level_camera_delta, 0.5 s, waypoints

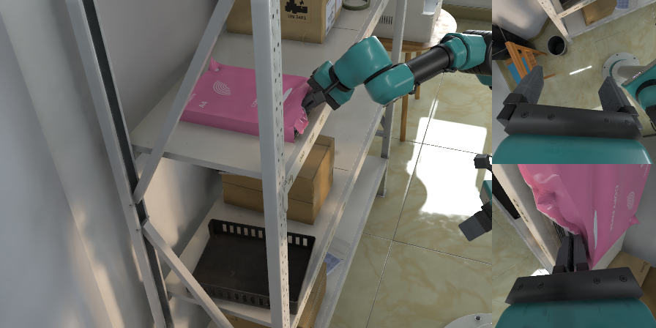R 101 790 1179, -64 72 26, -66 -69 28, 5. L 424 878 838, -46 85 26, 76 22 61, 94. Camera 2133, -4 64 77, 100 7 0

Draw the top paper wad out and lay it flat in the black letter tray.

R504499497513500529495
